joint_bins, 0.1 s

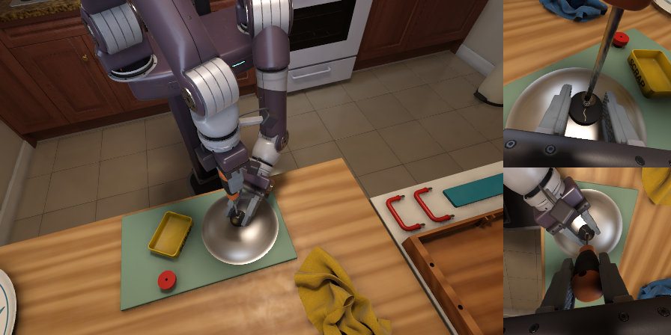R joints -11 24 23 90 1 42 96, 470 -107 242, 1 1 -100, 100 9 1, 32. L joints -24 42 70 55 139 48 10, 471 -111 69, 44 -73 -51, -86 -51 -1, 41. Torso joints 769. Base. Camera 768 -190 693, -54 24 -81, 47 88 -5

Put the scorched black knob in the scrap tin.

128 128 128 128 128 128 133 0 128 128 128 128 128 128 128 84 128 128 128 128
